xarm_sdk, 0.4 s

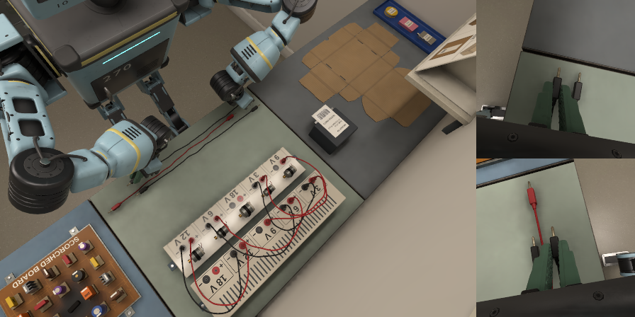R 330 -196 46, 0 -56 -83, -100 0 0, 10. L 333 286 46, -1 55 -84, 100 0 -1, 10. Base. Camera 721 -186 923, -24 30 -92, 66 74 7
right.set_servo_cartesian([329.9, -196.0, 45.8, -179.9, -33.8, -90.3])
right.set_gripper_position(76)
left.set_servo_cartesian([333.0, 285.9, 45.8, -179.4, -33.3, 89.7])
left.set_gripper_position(75)
base.move(0.0, 0.0, 0.0)

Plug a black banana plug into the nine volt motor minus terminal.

right.set_servo_cartesian([367.6, -189.0, 81.3, -180.1, -16.0, -91.6])
right.set_gripper_position(0)
left.set_servo_cartesian([371.1, 287.4, 81.1, -179.9, -15.7, 91.9])
left.set_gripper_position(0)
base.move(-0.1, 0.0, 0.0)
